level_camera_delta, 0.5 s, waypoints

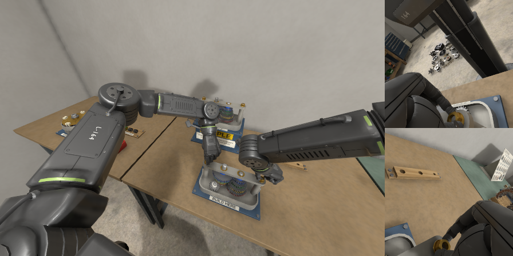R 253 431 253, 0 100 0, 99 0 13, 4, tips 14 28 104, 14 51 105, 6 38 53, -9 35 47, -18 35 42. L 60 431 331, 1 100 0, -14 0 99, 4, tips 14 -28 104, 13 -51 105, 6 -38 53, -8 -35 47, -18 -35 43. Base. Camera 576, 0 62 79, 100 0 0

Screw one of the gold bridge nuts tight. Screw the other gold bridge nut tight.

R501500500500453500503t500497500i500502500m500500500r500499500l500500500 L500501499501453500503t501502500i500497500m500500500r500501500l500500500 B500500500
